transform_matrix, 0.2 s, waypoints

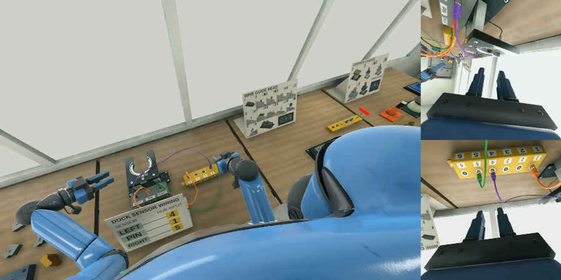R 406 -184 1050, 70 13 -71, -17 98 1, 30. L 492 307 1042, 46 -78 -42, 87 50 1, 30. Base. Camera 99 -26 1669, 55 -21 -81, -35 -94 0
right matrix: -0.698 -0.174 0.695 0.406 -0.117 0.985 0.128 -0.184 -0.707 0.008 -0.707 1.050; gripper: 0.030
left matrix: -0.200 0.868 0.455 0.492 0.372 0.497 -0.784 0.307 -0.906 0.013 -0.422 1.042; gripper: 0.030
base: 0.000 0.000 0.000

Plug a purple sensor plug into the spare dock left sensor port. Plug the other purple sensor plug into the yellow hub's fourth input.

done
